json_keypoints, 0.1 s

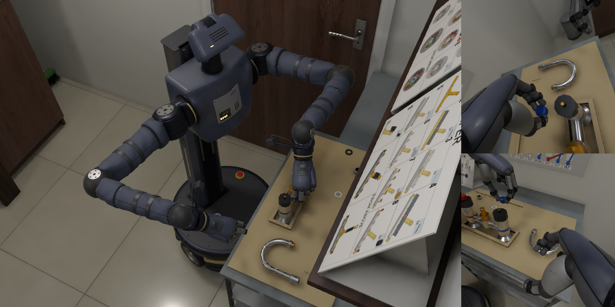R 459 -311 141, -20 46 -86, 91 42 1, 54, tips 15 12 124, 24 81 125, 7 81 125, -10 40 66, -22 39 59. L 539 -86 155, 0 0 -100, -69 73 0, 13, tips 15 -32 124, 24 -61 125, 6 -60 125, -10 -43 56, -22 -42 51. Base. Camera 1143 -833 1556, -49 40 -77, 69 73 -7
{"right": {"points": [483.2, -366.0, 244.6, 425.1, -326.4, 140.5, 492.5, -295.3, 141.2], "thumb": [15.3, 11.8, 124.2], "index": [23.8, 80.7, 125.2], "middle": [6.6, 81.3, 124.9], "ring": [-9.7, 40.3, 66.2], "little": [-21.6, 39.2, 59.0]}, "left": {"points": [538.5, -86.2, 274.8, 527.7, -74.3, 154.7, 550.3, -98.2, 154.8], "thumb": [15.1, -32.4, 124.1], "index": [24.2, -61.0, 125.3], "middle": [5.9, -59.6, 125.4], "ring": [-10.4, -42.7, 55.7], "little": [-22.1, -42.0, 50.6]}, "base": [0.0, 0.0, 0.000]}

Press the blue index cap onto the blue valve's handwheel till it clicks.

{"right": {"points": [483.1, -366.1, 244.6, 425.0, -326.6, 140.4, 492.6, -295.4, 141.2], "thumb": [15.4, 11.9, 124.2], "index": [23.7, 80.7, 125.2], "ring": [-9.8, 40.4, 65.7], "little": [-21.4, 39.2, 59.1]}, "left": {"points": [512.9, -107.5, 281.7, 505.3, -100.9, 161.7, 520.4, -114.0, 161.7], "thumb": [16.2, -50.1, 118.5], "index": [22.2, -52.1, 122.4], "middle": [5.6, -49.8, 121.3], "ring": [-10.2, -42.4, 56.0], "little": [-21.5, -41.3, 50.9]}}
